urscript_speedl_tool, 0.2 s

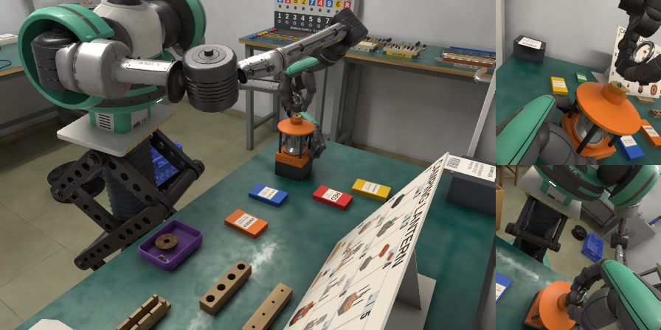R 121 366 893, 1 100 1, -77 0 63, 18, tips 15 30 124, 24 64 125, 6 63 125, -10 43 56, -22 42 51. L 126 501 907, -42 55 -72, -86 0 51, 71, tips 15 -5 125, 24 -91 127, 6 -91 125, -10 -43 56, -22 -42 51. Base. Camera 561, 0 52 86, 100 1 0

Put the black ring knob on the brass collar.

speedl(in_tool([0.001, 0.000, 0.006, 0.00, 0.00, -0.02]), a=5) # right
rq_move(245) # right
set_thumb([-0.003, -0.034, 0.020]) # right
set_index([0.002, 0.019, 0.009]) # right
set_middle([0.003, 0.017, 0.010]) # right
set_ring([0.000, 0.000, 0.000]) # right
set_little([0.000, 0.000, 0.000]) # right
speedl(in_tool([0.000, 0.000, 0.000, 0.00, 0.00, 0.00]), a=5) # left
rq_move(107) # left
set_thumb([0.000, 0.000, 0.000]) # left
set_index([0.000, 0.000, 0.000]) # left
set_middle([0.000, 0.000, 0.000]) # left
set_ring([0.000, 0.000, 0.000]) # left
set_little([0.000, 0.000, 0.000]) # left
set_base([0.000, 0.000, 0.00])
